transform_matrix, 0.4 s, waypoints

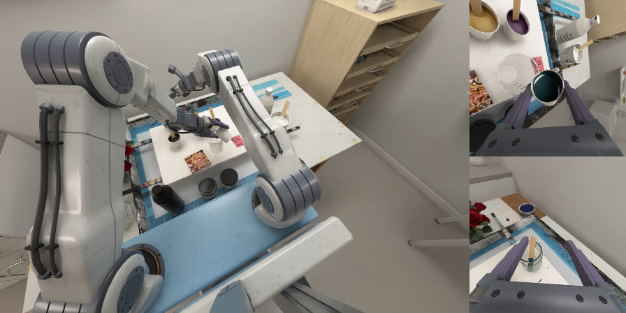R 992 -37 302, 60 59 -54, 70 -71 0, 80. L 674 -189 267, 11 -68 -73, -11 -74 67, 59. Camera 222 -31 814, 47 -24 -85, -45 -89 0
right matrix: 0.385 0.704 0.596 0.992 0.384 -0.710 0.590 -0.037 0.839 0.002 -0.544 0.302; gripper: 0.080
left matrix: 0.987 -0.113 0.111 0.674 -0.008 -0.736 -0.677 -0.189 0.159 0.667 -0.728 0.267; gripper: 0.059

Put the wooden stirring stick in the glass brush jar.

right matrix: 0.385 0.705 0.596 0.992 0.384 -0.710 0.591 -0.037 0.839 0.002 -0.544 0.302
left matrix: 1.000 -0.004 0.004 0.676 0.001 -0.668 -0.744 -0.187 0.006 0.744 -0.668 0.266; gripper: 0.058
